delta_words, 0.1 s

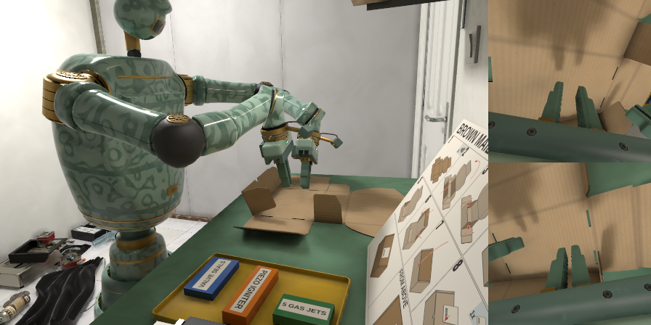R 95 256 842, 19 98 10, -36 17 -92, 8. L 159 298 941, -17 88 -44, -32 -47 -82, 20. Base. Camera 349, -1 23 97, 100 6 0

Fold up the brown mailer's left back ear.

R right 20 down 21 away 44 tipaway 2 cw 1 tipright 5 close 8 L right 37 up 18 away 33 tipaway 6 tipright 3 open 21 B500500500
